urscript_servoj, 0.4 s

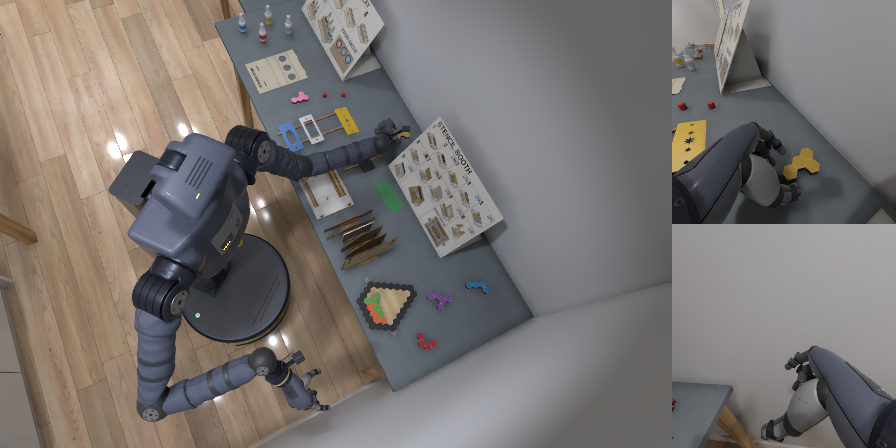R joints 12 50 -25 129 6 -75 110, 531 -267 1001, 55 38 -75, 62 -78 6, 58, tips 15 -4 124, 15 96 126, 6 43 74, -10 40 66, -21 39 59. L joints 16 22 40 68 -34 -61 108, 424 740 834, 47 39 -79, 63 -77 0, 29, tips 15 -16 125, 15 -77 125, 6 -43 74, -10 -40 66, -21 -39 59. Torso joints 762. Base. Camera 448 -277 2351, -6 34 -94, 91 40 9
servoj([0.2038, 0.8695, -0.4377, 2.2481, 0.1083, -1.3132, 1.9252]) # right
rq_move(100) # right
set_thumb([0.015, -0.004, 0.124]) # right
set_index([0.015, 0.096, 0.126]) # right
set_middle([0.006, 0.043, 0.074]) # right
set_ring([-0.010, 0.040, 0.066]) # right
set_little([-0.021, 0.039, 0.059]) # right
servoj([0.2723, 0.3840, 0.6905, 1.1883, -0.5910, -1.0670, 1.8867]) # left
rq_move(177) # left
set_thumb([0.015, -0.016, 0.125]) # left
set_index([0.015, -0.077, 0.125]) # left
set_middle([0.006, -0.043, 0.074]) # left
set_ring([-0.010, -0.040, 0.066]) # left
set_little([-0.021, -0.039, 0.059]) # left
set_torso([0.762])
set_base([0.000, 0.000, 0.0000])

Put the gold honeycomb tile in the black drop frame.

rq_move(99) # right
set_index([0.015, 0.097, 0.125]) # right
set_middle([0.006, 0.044, 0.074]) # right
servoj([0.2831, 0.3922, 0.6849, 1.1322, -0.6008, -1.0263, 1.9083]) # left
rq_move(210) # left
set_thumb([0.015, -0.025, 0.125]) # left
set_index([0.015, -0.068, 0.126]) # left
set_middle([0.007, -0.044, 0.074]) # left
set_base([0.000, 0.000, -0.0005])
